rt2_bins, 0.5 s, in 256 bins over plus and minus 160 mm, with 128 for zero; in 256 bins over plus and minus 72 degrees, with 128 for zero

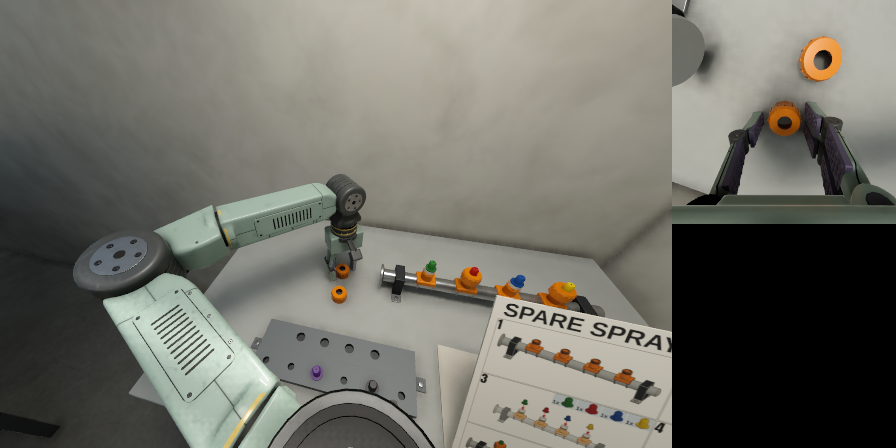R 641 54 27, 0 0 -100, -49 87 0, 52. Base. Camera 240 13 534, 75 11 -65, 15 -99 0

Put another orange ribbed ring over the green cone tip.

0 128 128 128 128 128 128 190 128 128 128
